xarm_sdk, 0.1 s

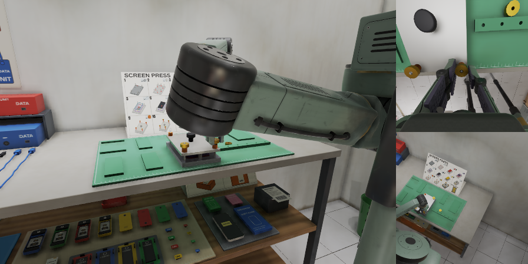R 532 195 86, 0 0 -100, -3 -100 0, 23. Base. Camera -40 462 284, 90 -33 -28, -34 -94 1
arm.set_servo_cartesian([531.8, 195.4, 86.0, 179.9, 0.0, -2.0])
arm.set_gripper_position(165)
base.move(0.0, 0.0, 0.0)

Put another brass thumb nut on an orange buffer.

arm.set_servo_cartesian([531.9, 195.4, 85.0, 180.0, 0.0, -12.0])
arm.set_gripper_position(272)
base.move(0.1, 0.0, 0.0)
